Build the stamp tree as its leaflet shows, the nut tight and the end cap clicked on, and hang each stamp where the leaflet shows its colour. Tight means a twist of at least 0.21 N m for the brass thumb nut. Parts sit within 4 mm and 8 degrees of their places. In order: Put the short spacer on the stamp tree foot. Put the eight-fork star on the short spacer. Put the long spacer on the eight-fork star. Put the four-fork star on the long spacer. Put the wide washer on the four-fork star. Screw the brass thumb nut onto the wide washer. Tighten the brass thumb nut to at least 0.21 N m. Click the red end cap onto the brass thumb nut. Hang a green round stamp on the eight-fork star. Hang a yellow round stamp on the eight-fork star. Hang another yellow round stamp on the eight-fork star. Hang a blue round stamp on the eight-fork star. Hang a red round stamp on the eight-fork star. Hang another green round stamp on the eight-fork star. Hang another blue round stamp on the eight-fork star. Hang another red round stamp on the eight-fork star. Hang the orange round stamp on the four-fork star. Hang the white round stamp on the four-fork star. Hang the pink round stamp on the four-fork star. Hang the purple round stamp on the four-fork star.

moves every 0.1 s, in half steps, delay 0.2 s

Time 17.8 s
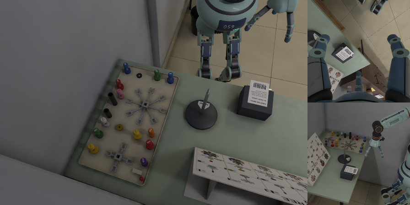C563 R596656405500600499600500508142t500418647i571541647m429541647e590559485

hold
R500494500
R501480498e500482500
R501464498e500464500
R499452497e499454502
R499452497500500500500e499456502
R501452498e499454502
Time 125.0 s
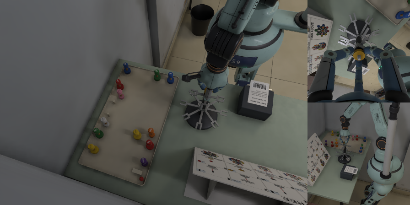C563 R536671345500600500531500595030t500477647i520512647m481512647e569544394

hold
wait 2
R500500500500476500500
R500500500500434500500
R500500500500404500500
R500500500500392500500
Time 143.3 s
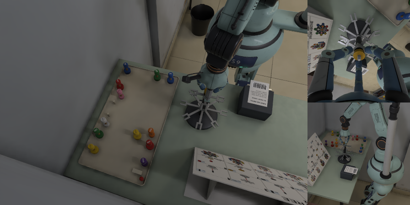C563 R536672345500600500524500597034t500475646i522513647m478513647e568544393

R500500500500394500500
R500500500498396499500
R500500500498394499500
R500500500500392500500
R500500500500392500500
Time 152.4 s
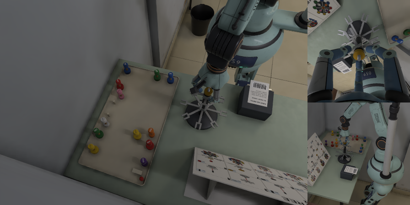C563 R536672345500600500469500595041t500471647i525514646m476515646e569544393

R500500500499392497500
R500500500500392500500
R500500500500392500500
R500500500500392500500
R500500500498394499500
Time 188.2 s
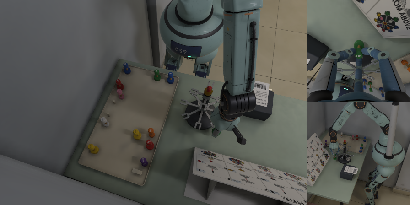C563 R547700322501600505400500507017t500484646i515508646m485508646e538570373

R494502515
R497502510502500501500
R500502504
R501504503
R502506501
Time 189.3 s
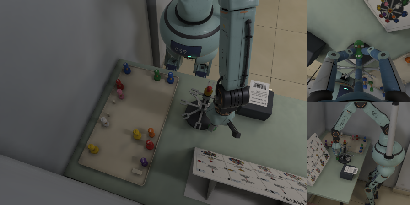C563 R545702327500600506400500507017t500484646i515508646m485508646e537568374

Rt500500499i499500500m501500500
Rt500498500i502501500m498501500
Rt500496500i503502500m497502500
Ri503502500m497502500
hold
Rt500498500
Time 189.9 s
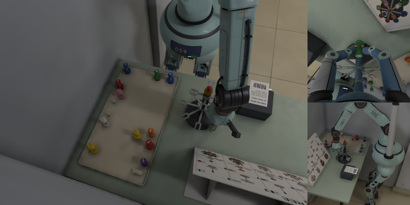C563 R545702327500600506400500507022t500481647i517510646m483510646e536568374

hold
Rm499500500
Rt500499500
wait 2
R502484497
R507468488
R515454463
R519448437499502502500t500498500i502501500m498501500
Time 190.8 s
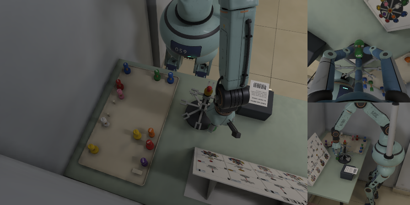C563 R545701327500600506400500507028t500478647i519511647m481511646e536568375

R489460424499504502500
R451476426501504503500
R418486446501506503500
R403492472500508504500
R396496491499506506500
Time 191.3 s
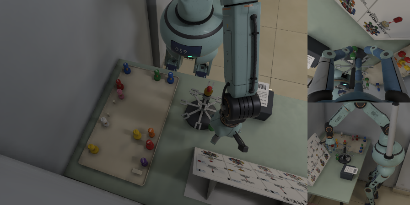C563 R543690311499600506400499509032t500476647i521512647m479512646e535570373

R392498498499506506500
R394498502500506504500
R393500504500506504500
R395502505500506504500
R393502504500506504500
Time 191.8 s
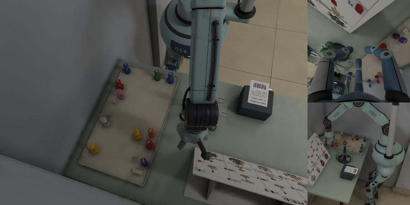C563 R514688308496600506401495516033t500476647i521512647m479512647e522571372

R391504503500506504500
R391504503499506506500
R395506500499506506500
R394508498500506504500
R393510497500506504500
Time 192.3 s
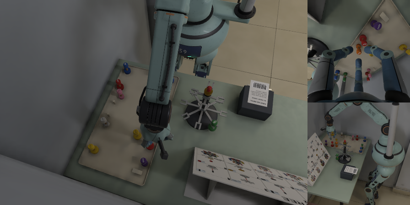C563 R484689310493600505403492521033t500476647i521512647m479512647e509573373

R393512497500506504500
R395514493499506506500
R396514491497506505500
R394514490497506505500
R394516490499506506500
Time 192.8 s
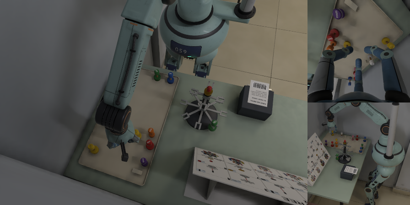C563 R455692310489599506404488527033t500476647i521512647m479512647e495583372

R398516491500506504500
R407516491500506504500
R432522492
R465526496498500503500
R488518497
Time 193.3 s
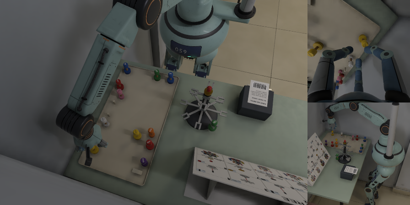C563 R427696308487599506407485533033t500476647i521512647m479512647e481601370

hold
hold
hold
hold
hold
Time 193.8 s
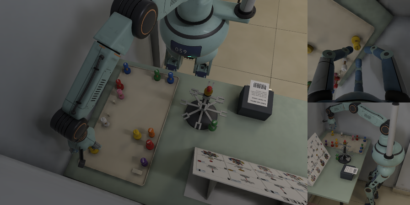C563 R422700307485599505407484533033t500476647i521512647m479512647e479606370

hold
R499512502500502500500
R498526503
R499534502
R500534500
R500528500
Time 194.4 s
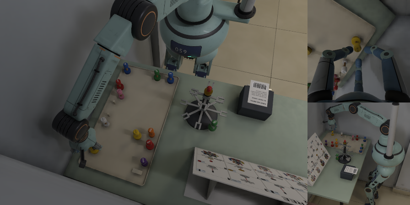C563 R422703308485599506407484534033t500476647i521512647m479512647e479607370

R500518500
R500510500
hold
hold
Rt500505500i495497500m504498500
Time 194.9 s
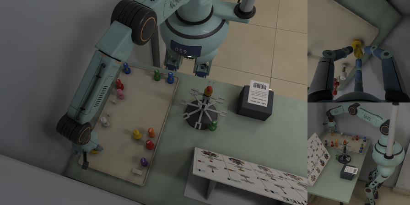C563 R422709308485599506407484534033t500476647i521512647m479512647e478612369

hold
Rt500505500i495497500m504498500
Rt500505500i495497500m504498500
Rt500505500i495497500m504498500
Rt500501500i499499500m504498500
Rt500503498i496497497m503498498
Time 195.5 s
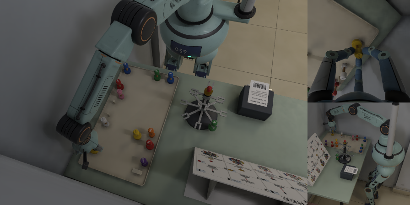C563 R422708308485599505407484534021t500481647i516509647m483510647e478612369

Rt500506497i491494495m508495496
Rt500509495i487493493m510494494
Rt500507497i490495495m508496496
Rm508496496
hold
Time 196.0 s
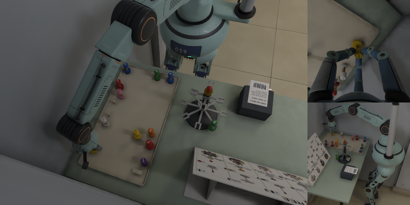C563 R422709308485599505407484534018t500483646i514508647m485508646e478612369

Ri491495496
hold
hold
R502482501
R506464501
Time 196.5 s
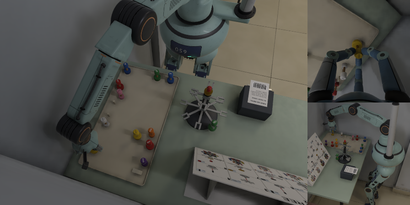C563 R422708308485599505407484534018t500483646i514508647m485509646e478612369

R531444500
R558432500
R577428499
R586434500t500508496i489494494m510494495
R592448501t500509496i488493493m511494494
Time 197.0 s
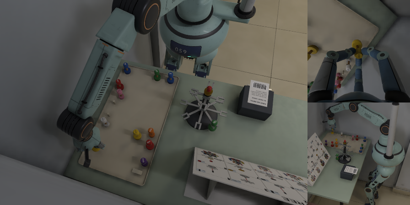C563 R428697307485599505407484534018t500483646i514508647m485509646e482599370

R601460502t500510496m512493494
R607472503
R609482504
R611490506
R612494504
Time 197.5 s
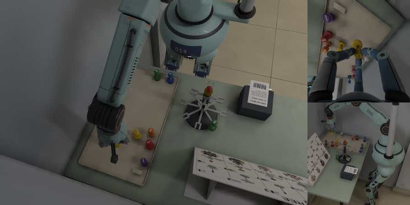C563 R455684307485599505407484534017t500483646i514508646m485508646e497580373

R609498504
R606500505t500509496i489494494m510494495
R611502506t500508496i491494495m509495495
R611504506500498500500t500507497i491495496m509495496
R611506506i492495496m508496496
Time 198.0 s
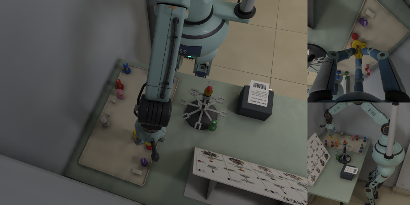C563 R485683308485599505407484534017t500483646i514508646m485508646e512571374

R608506506
R608508506
R605510507i491494495m509495496
R609510509i490494495
R608510511t500508496m510494495
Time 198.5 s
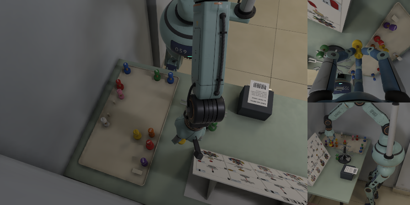C563 R515684309484599505407484533018t500483646i514508647m485509646e526568374

R607512515t500509496i489494494
R605512519i488493494m511493494
R605512523
R597516532
R580522553t500506497i492495496m508496496
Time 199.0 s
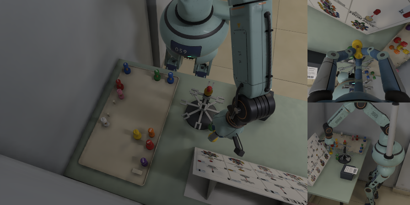C563 R545688312484599505407484533018t500483646i514508646m485509646e541569374

R559526573
R528528586t500508497i490494495m509495496
R501530589501498498500t500509496i489494494m510494495
R485532563t500510495i488493493m511493494
R484530530
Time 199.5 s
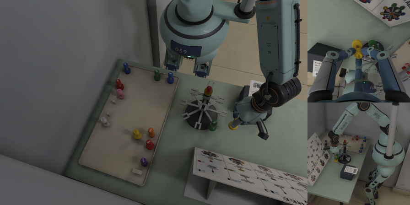C563 R564694328485599505407484533018t500483646i514508647m485509646e551567378

R489518510t500510496i488493494
R496506502
hold
hold
Rt500508496i490494495m510495495
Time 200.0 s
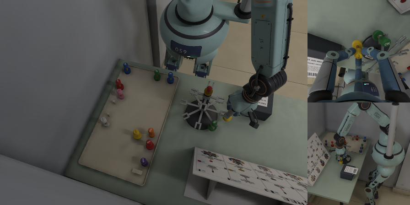C563 R562700337485599505407484532017t500483646i514508646m485508646e551566379

Rt500507497i492495496m508496496
hold
hold
R497502498499500495500m508495496
R492504498497500489500
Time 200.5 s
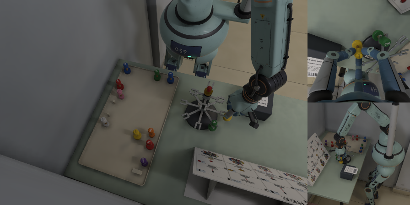C563 R562700337485599505407484532018t500483646i514508647m485509646e551566379

R486504501
R481502505
R480502507
R480500507
R485500505
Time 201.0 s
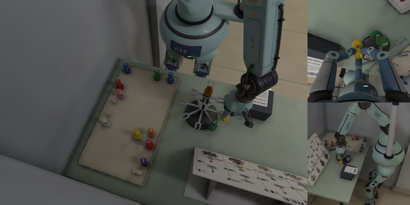C563 R558701337490599504406489532018t500483646i514508647m485509646e548565379

R491502504
R496504502
R499506502
R501504503
R499504502
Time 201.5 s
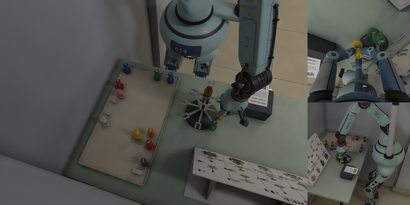C563 R556701338490599504406489532018t500483646i514508647m485509646e546565379

R500502500
hold
hold
hold
Rt500504498i496498498m504498498
Rt500499500i499500500m501500500
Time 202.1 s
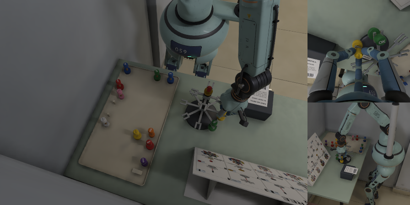C563 R556702338490599504406489532018t500483646i514508647m485509646e546565379

Rt500498500i502501500m498501500
Rt500496500i503502500m496502500
Ri503502500
Rt500497500m498501500
Ri502501500
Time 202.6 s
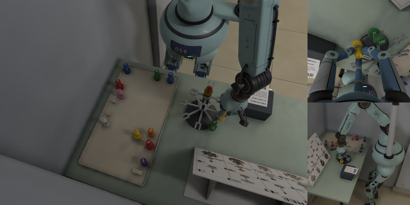C563 R556702338490599504406489532023t500481647i516509647m483510646e546565379

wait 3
Rt500505500i495497500m504498500
hold
Rt500505500i495497500
Rt500505500i495497499m504498500
Rt500502499i496498498m502499499
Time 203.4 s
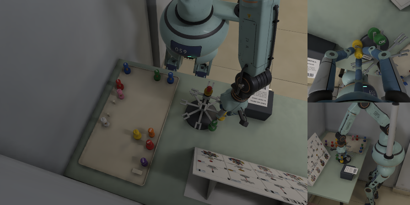C563 R556702338490599504406489532022t500481647i516509647m483510646e546565379

Rt500506497i492495495m507496496
Rt500509495i487493493m512493494
Rt500510495i487493493m512493494
hold
R501498503t500509496
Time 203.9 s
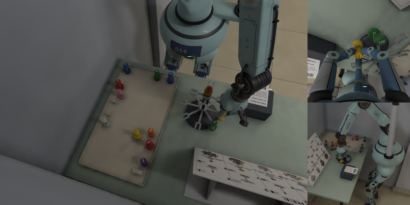C563 R556702338490599504406489532018t500483646i514508646m485509646e546565379

R500498504
hold
hold
R501500503
hold
hold
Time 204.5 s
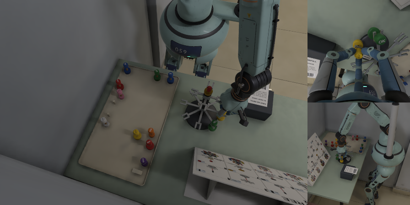C563 R556702339490599504406489532017t500484646i514508646m485509646e546565379

Rt500504498i494497497m506497497
Rt500501500i499500500m500499500
Rt500498500i502501500m498501500
Rt500496500i503502500m496502500
hold
Rm499501500
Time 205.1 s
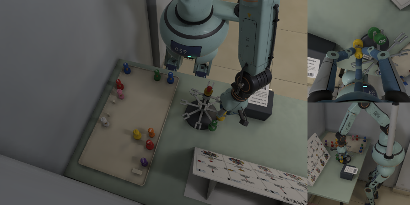C563 R556702339490599504406489532020t500482647i516509647m484509646e546565379

Ri501501500
hold
hold
Rt500499500i501501500m499500500
hold
